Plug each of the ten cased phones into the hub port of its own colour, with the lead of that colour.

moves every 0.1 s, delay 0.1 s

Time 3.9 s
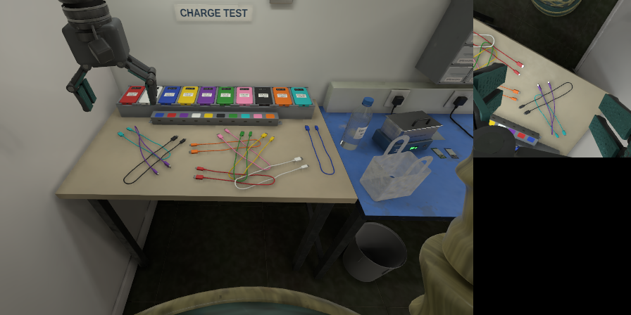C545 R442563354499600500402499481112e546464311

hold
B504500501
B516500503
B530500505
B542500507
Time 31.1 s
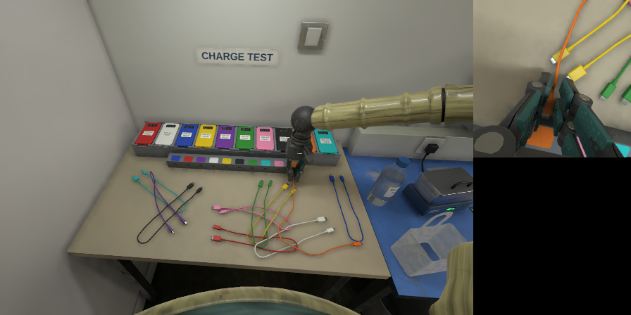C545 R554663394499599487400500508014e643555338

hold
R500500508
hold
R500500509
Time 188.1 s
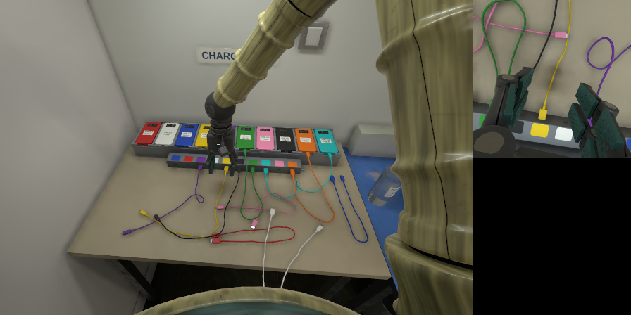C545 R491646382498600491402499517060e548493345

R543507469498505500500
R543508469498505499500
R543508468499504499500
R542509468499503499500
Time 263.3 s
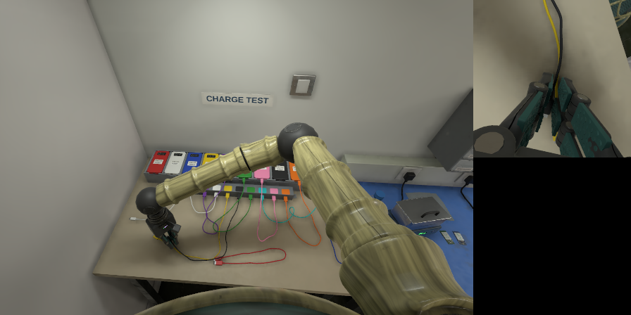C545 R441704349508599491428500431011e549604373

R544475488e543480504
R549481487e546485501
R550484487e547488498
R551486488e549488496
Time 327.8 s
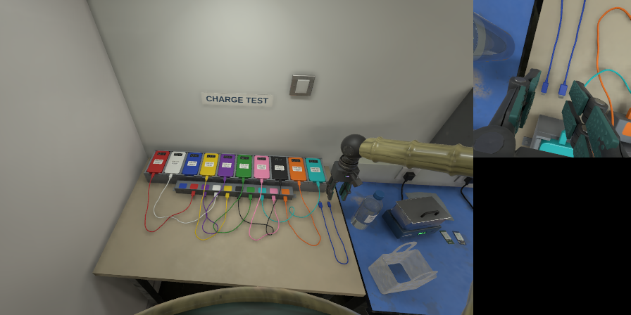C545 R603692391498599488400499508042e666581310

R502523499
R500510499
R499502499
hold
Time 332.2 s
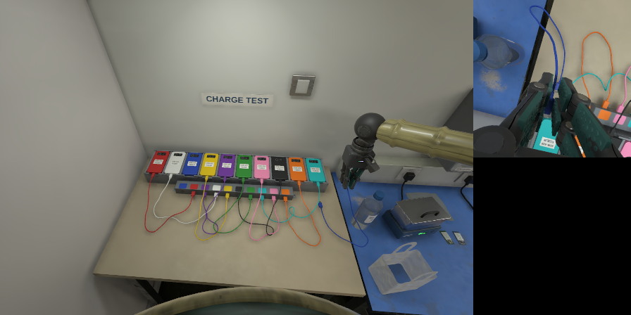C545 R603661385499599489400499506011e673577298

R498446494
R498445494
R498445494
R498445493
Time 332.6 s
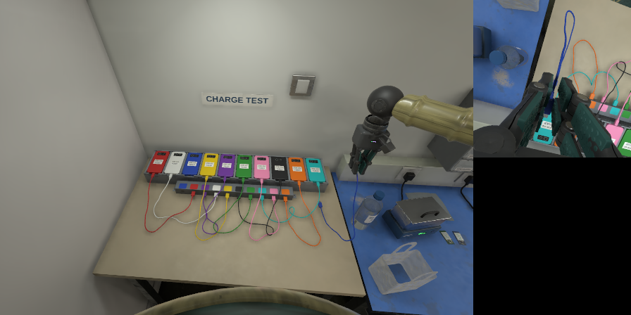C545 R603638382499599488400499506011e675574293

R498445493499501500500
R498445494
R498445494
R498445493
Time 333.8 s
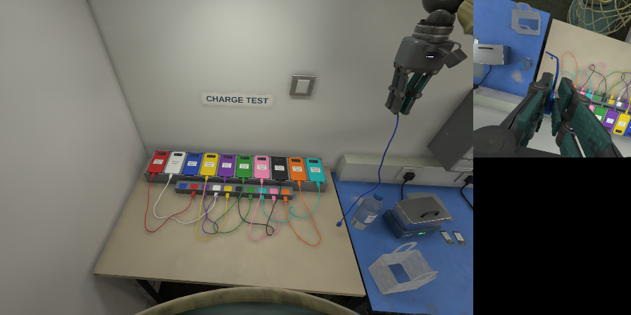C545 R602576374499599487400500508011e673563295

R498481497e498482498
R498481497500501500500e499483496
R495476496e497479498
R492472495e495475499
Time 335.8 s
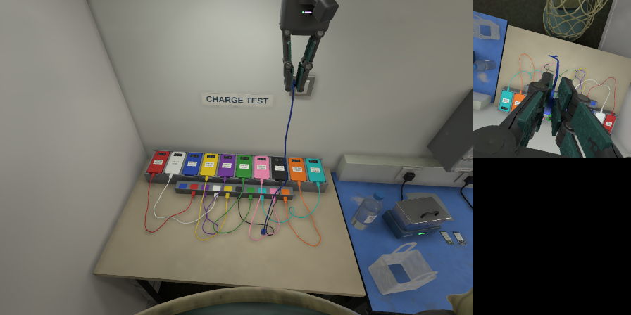C545 R527554360499599486401501511011e638508317

R446508492e461481520
R446508492e459483519
R445508492e457484519
R446508493500501501500e456486519
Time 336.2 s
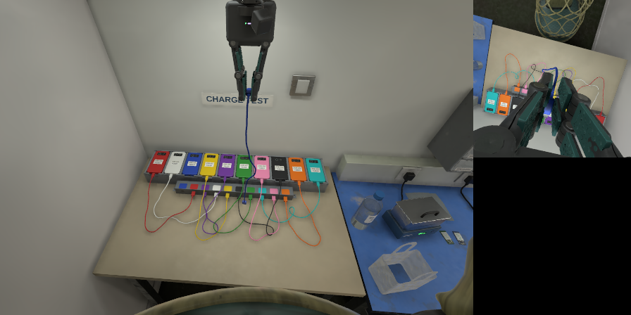C545 R504557357499599486401501512011e621499326

R446508493e455487518
R446508493e453488516
R446508492e452490515
R445508492e452492514
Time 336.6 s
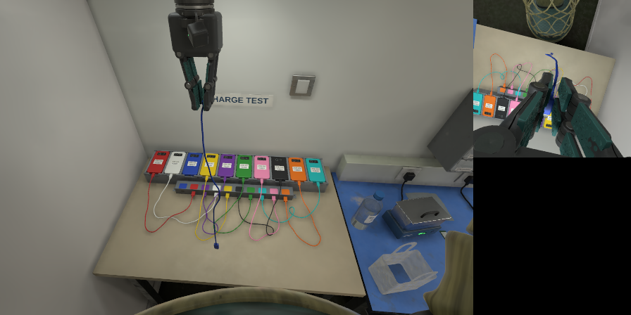C545 R481561354499599485401501513011e600492333

R446508492e451494513
R446508493e451495511
R446508493500501501500e450497509
R447508493e451499508
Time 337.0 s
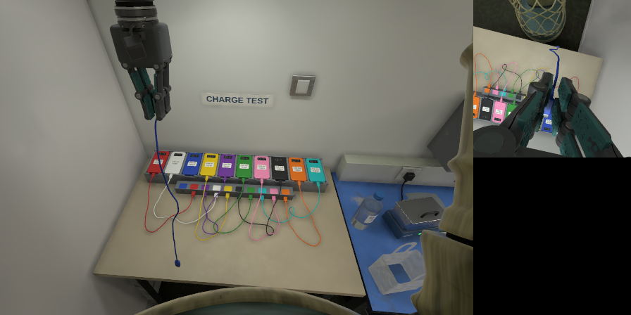C545 R455564350499599485401501514011e572489340

R449507493e452500506
R457506494e460501504
R468505495e471503503
R482502497
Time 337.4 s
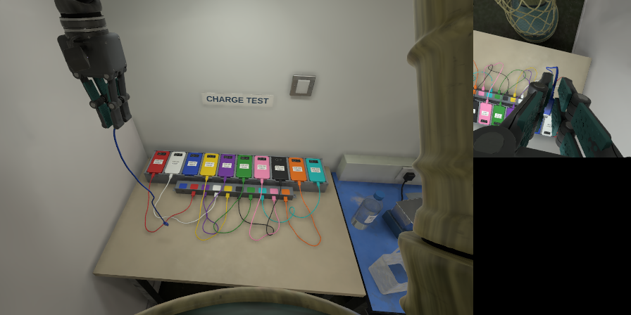C545 R437567347499599485401501514011e555489341

R494501499
hold
hold
hold
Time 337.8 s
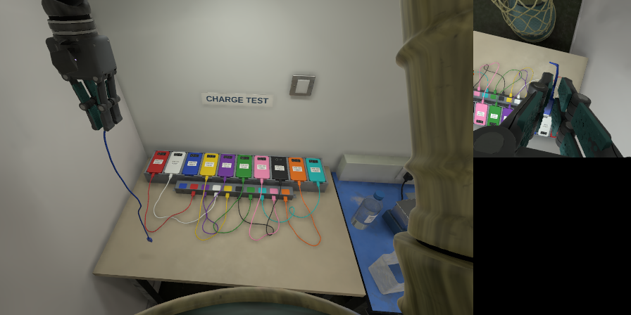C545 R435567347498599485401500514011e553489342

hold
hold
hold
hold
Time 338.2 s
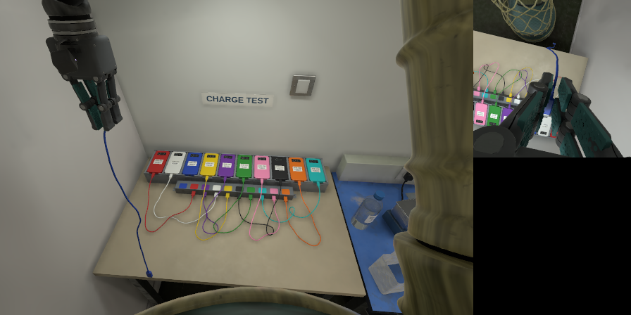C545 R435567347498599485401500514011e553489342

hold
hold
hold
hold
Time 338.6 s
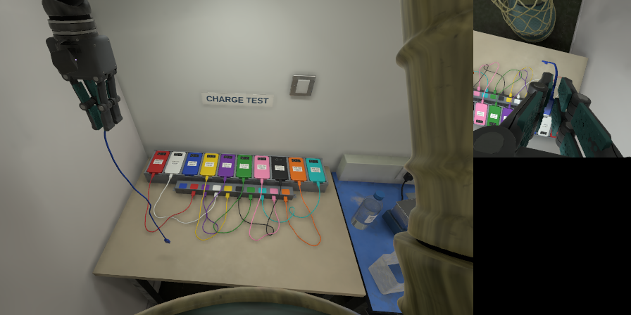C545 R435567347498599485401500514011e553489342

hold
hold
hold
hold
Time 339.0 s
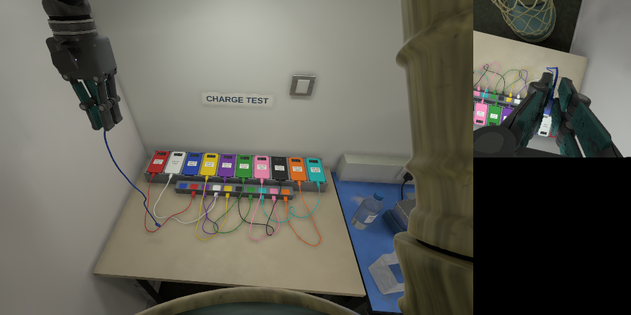C545 R435567347498599485401500514011e553489342

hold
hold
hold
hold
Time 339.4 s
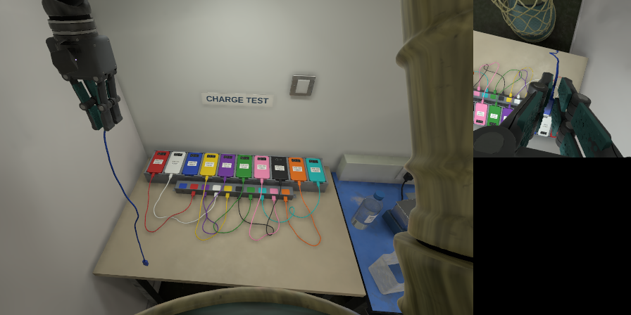C545 R435567347498599485401500514011e553489342

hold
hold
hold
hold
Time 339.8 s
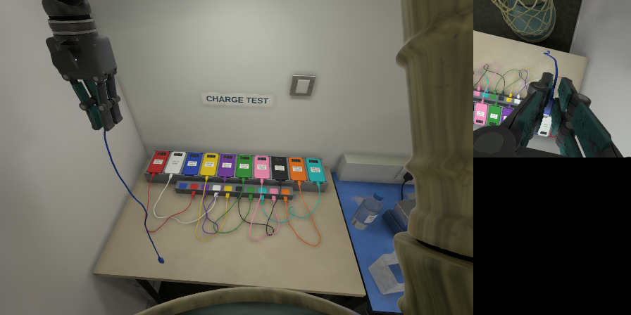C545 R435567347498599485401500514011e553489342

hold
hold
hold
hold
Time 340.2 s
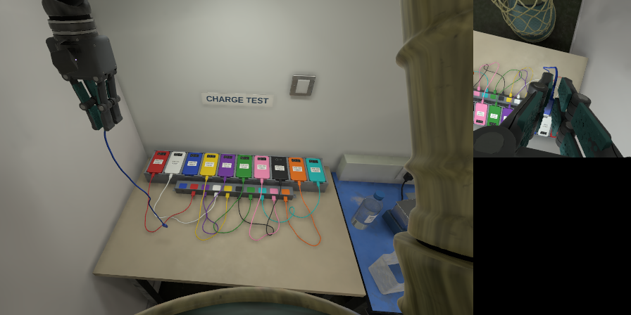C545 R435567347498599485401500514011e553489342

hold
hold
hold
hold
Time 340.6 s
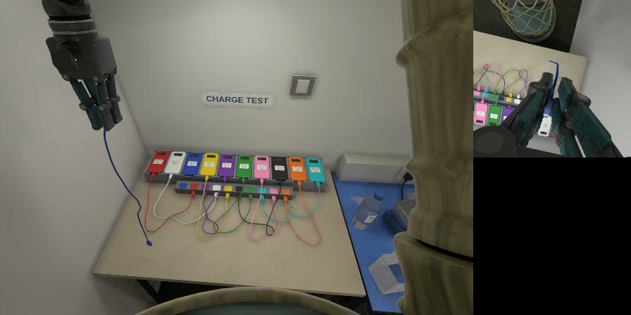C545 R435567347498599485401500514011e553489342

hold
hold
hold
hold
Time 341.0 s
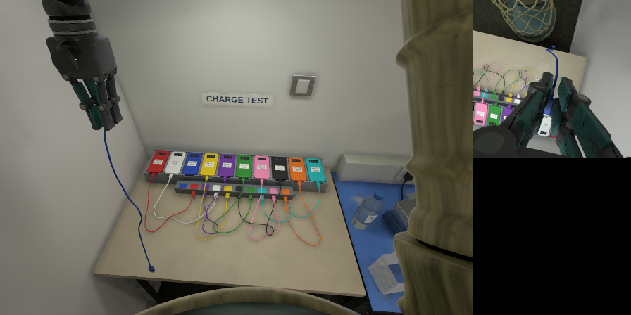C545 R435567347498599485401500514011e553489342

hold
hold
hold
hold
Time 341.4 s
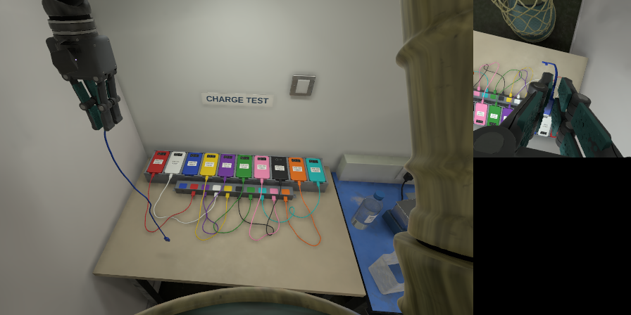C545 R435567347498599485401500514011e553489342

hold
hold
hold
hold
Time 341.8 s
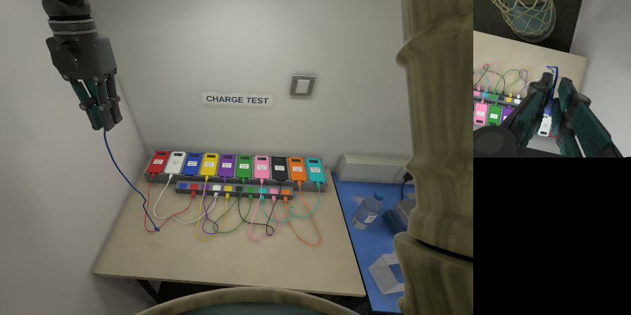C545 R435567347498599485401500514011e553489342

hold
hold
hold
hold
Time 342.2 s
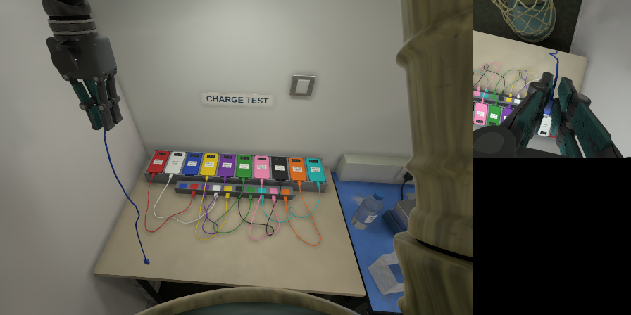C545 R435567347498599485401500514011e553489342

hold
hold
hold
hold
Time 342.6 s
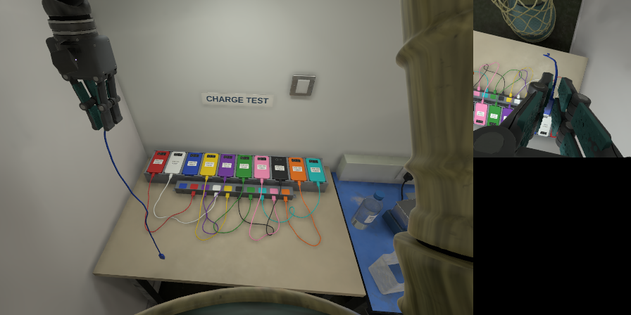C545 R435567347498599485401500514011e553489342

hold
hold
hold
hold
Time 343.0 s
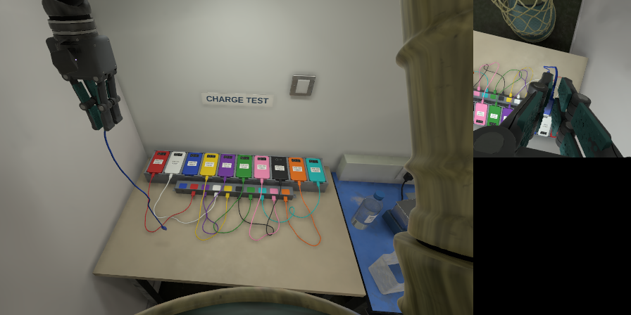C545 R435567347498599485401500514011e553489342

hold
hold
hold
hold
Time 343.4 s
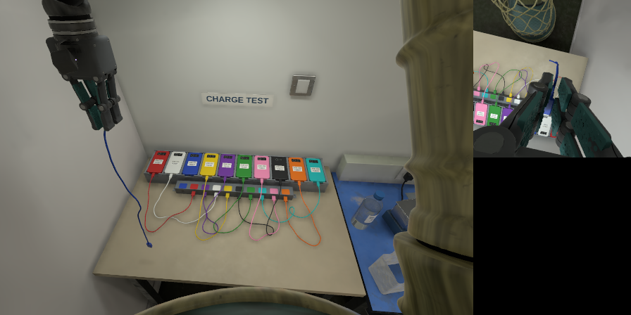C545 R435567347498599485401500514011e553489342

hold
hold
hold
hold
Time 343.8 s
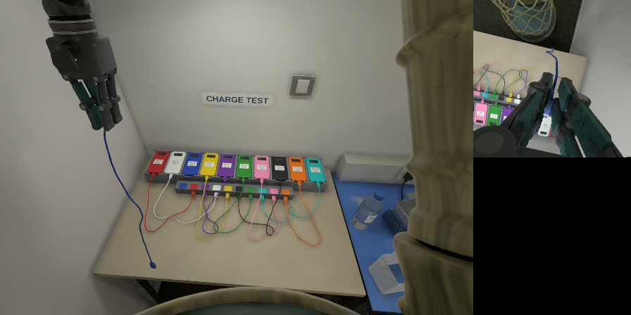C545 R435567347498599485401500514011e553489342

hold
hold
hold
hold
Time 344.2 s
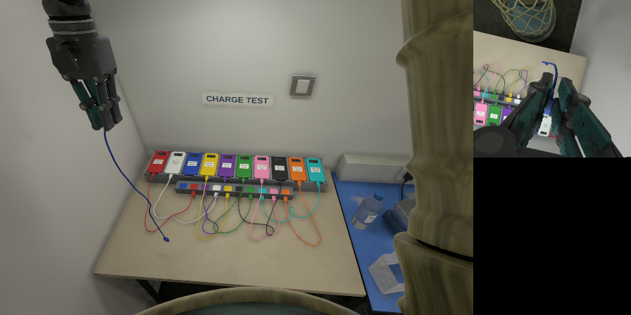C545 R435567347498599485401500514011e553489342

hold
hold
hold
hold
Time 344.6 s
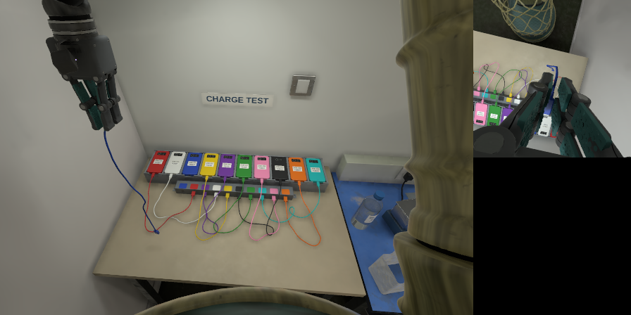C545 R435567347498599485401500514011e553489342

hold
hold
R500502500
R501510500
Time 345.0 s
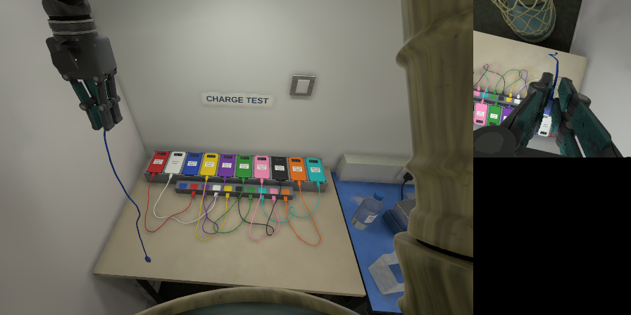C545 R435567347498599485401500514011e553489342

R502520499
R503533499e500510510
R505545499e499515513
R506552501e497517514
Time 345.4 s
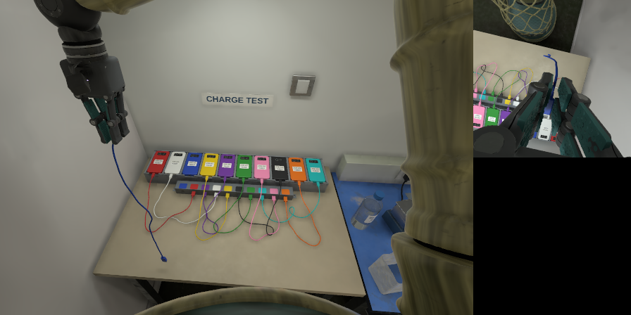C545 R436582347498599485401500514011e552493345

R506553504e496517514
R505552509e494519515
R504551516e494522516
R504548524501500500500e494524516
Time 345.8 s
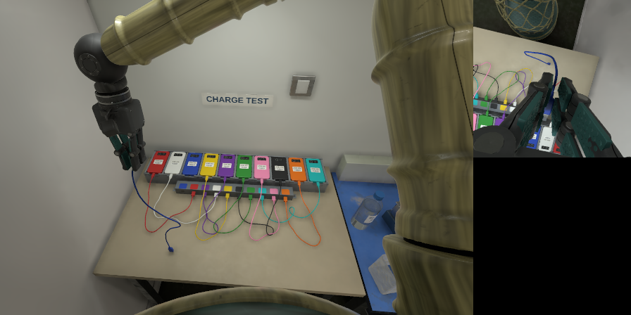C545 R438605351498599485401500514011e550502352

R504544531e495525516
R504540536e496526516
R504538538e496526515
R503538538502500500500e495527514
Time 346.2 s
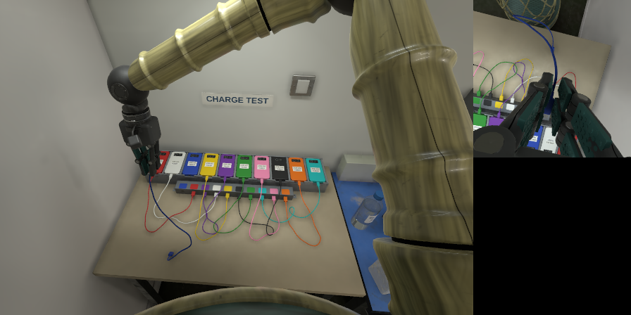C545 R440623366498599485401500514011e548514359

R502538539e494528514
R503538539e494529514
R503538539501499500500e494529513
R503540537e493531512
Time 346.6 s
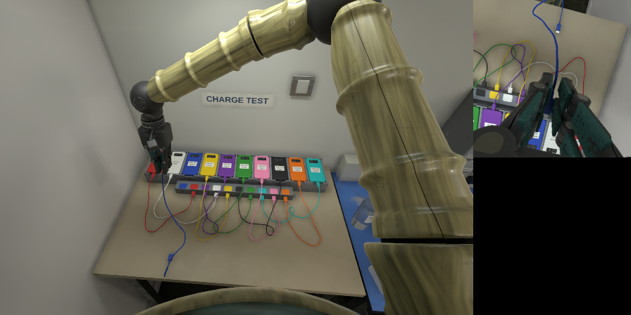C545 R441641383499599486401500513011e545527366

R503541534502498500500e493532511
R503544530e493533510
R503546526501498500500e492534509
R503548522501498500500e491534508
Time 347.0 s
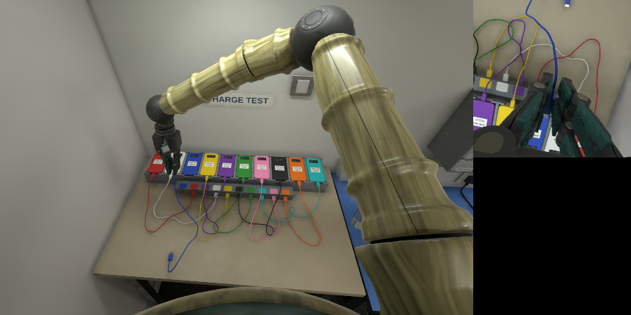C545 R443660397499599487401501511011e541543371

R503550520501498501500e491534507
R503551519502498501500e492538507
R503550518e491540506
R502548519e490539504
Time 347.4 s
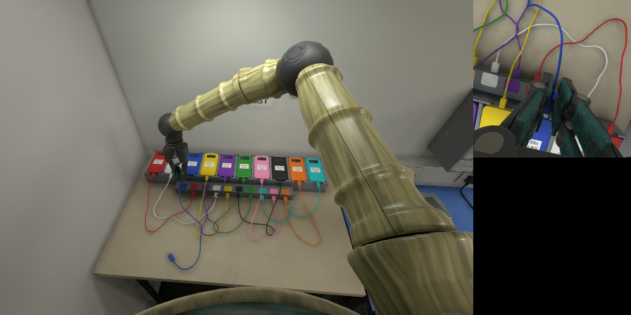C545 R444682405499599488400500508011e537560374

R502543520
R502532519501500500500
R501520515
R500509511
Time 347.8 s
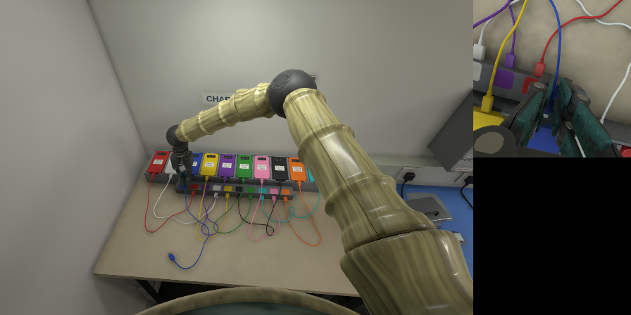C545 R445697413499599488400500508011e533572374

R500502507
hold
hold
hold
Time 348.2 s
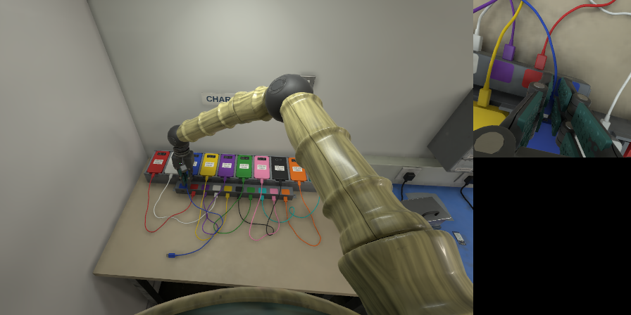C545 R445698415499599488400500508011e533573374

R500499500
hold
hold
hold
R500500501
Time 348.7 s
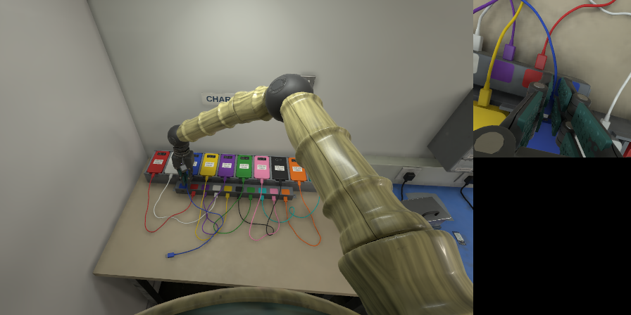C545 R445698415499599488400500508011e533573374

R500500502
R500500502
R500499502
R500500503
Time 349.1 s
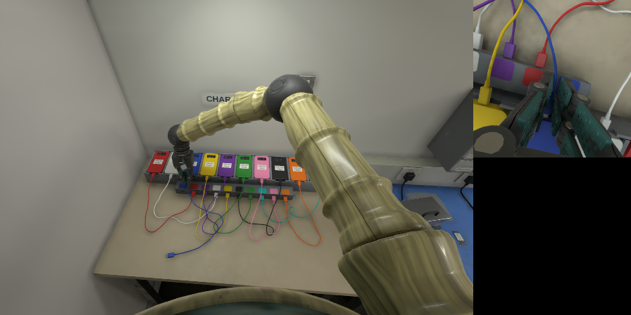C545 R446698416499599488400500508011e533574374

R500500505
R500499506
R501500505
R500500503
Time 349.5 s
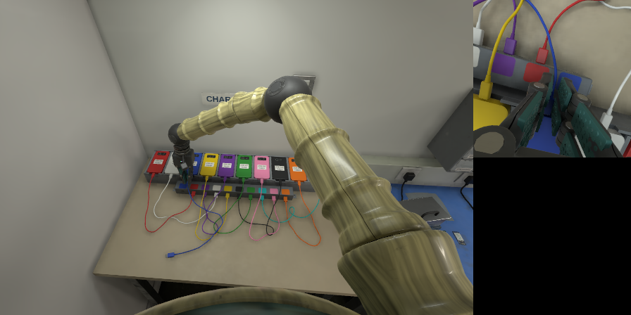C545 R446698418499599488400500508011e532575374

hold
hold
R500500503
R500499505
hold
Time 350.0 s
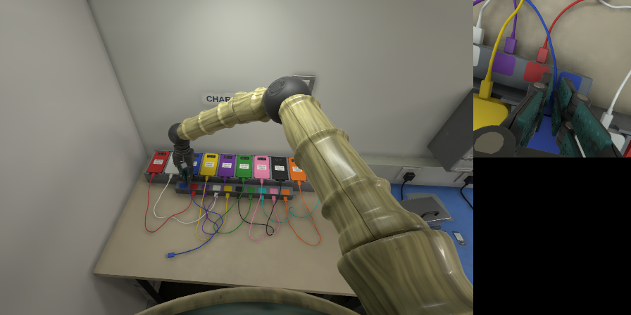C545 R446698419499599488400500508011e532575374

hold
R500500504
R500500502501500500515e503499501
Re502500500
R500500501
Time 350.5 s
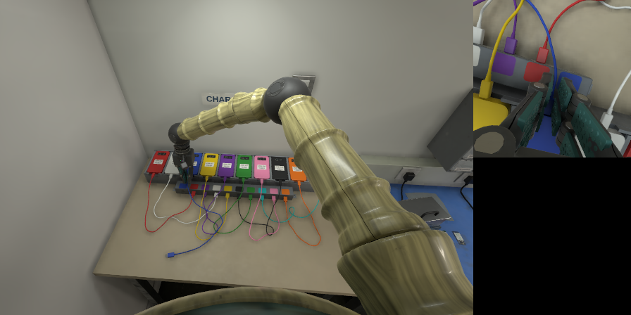C545 R446698419499599488400500508012e532575374

hold
hold
hold
R500490499
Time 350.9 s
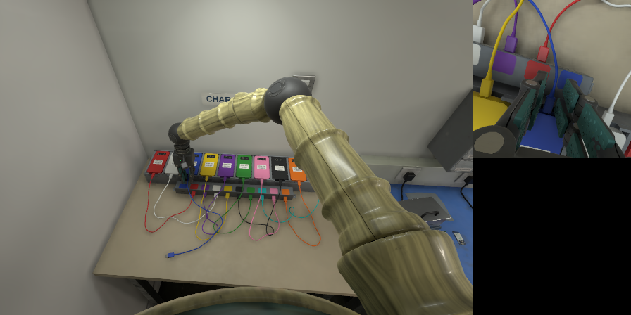C545 R446698419499599488400500508024e532575374

R500481497
R499474486500498500500e509477500
R499475472500494500534e512475500
R498486460500485500500e508477499
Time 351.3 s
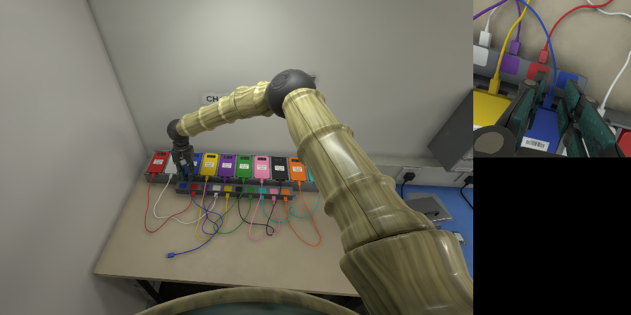C545 R446690414499599488400500506026e536566374

R498500451500476500500e503486499
R498507447499468500500e498492499
R498508448499462500500e496496499
R498507448499459500500e493498499
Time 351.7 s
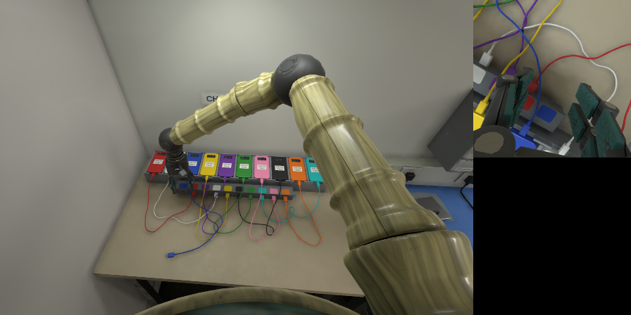C545 R445689396503599489404500474060e536561374

R498508447499457499500e489498498
R497507448499456499500e488499498
R497508447499456499500e485499497
R498508448499458500500e482497496
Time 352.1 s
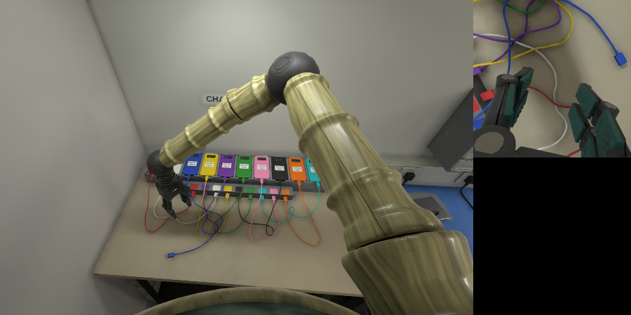C545 R444692373509599493439500421060e532560373

R498510449499462500500e479497495
R498511452500467500500e478501495
R498514455500473500500e477507495
R498513466499483500500e482506496
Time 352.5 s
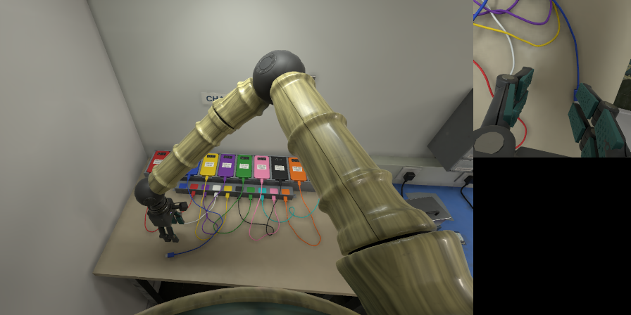C545 R443696351511599500494500400060e523559371

R499509478499491500500e487506497
R500504489e495505499
hold
R500500500
